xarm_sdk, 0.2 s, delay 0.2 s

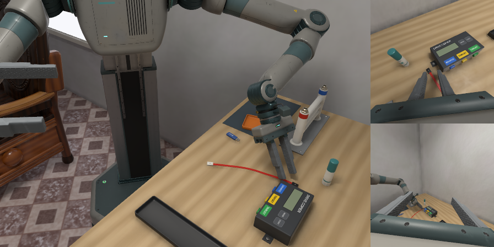R 691 -151 462, 4 100 -7, 99 -5 -15, 128. L 563 438 41, 55 21 -81, 34 -94 -1, 34. Camera 1172 -12 728, -79 17 -59, 20 98 0
right.set_servo_cartesian([690.5, -150.7, 461.9, -115.9, -80.7, 23.5])
right.set_gripper_position(850)
left.set_servo_cartesian([563.3, 437.8, 41.2, -179.6, -36.2, 19.8])
left.set_gripper_position(229)

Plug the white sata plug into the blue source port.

right.set_servo_cartesian([690.7, -150.6, 461.8, -116.0, -80.7, 23.6])
left.set_servo_cartesian([548.9, 414.5, 56.9, -180.0, -30.7, 0.3])
